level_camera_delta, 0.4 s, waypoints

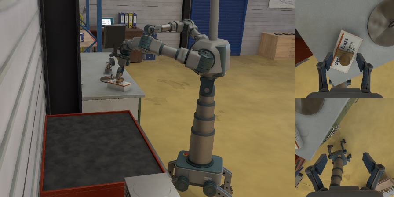R 26 517 2359, 0 100 0, 55 0 83, 96. L -175 598 2130, -25 96 7, 24 -1 97, 67. Base. Camera 1541, 1 34 94, 100 -4 0

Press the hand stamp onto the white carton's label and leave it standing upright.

R500500500 L501485500500500500529 B500500500
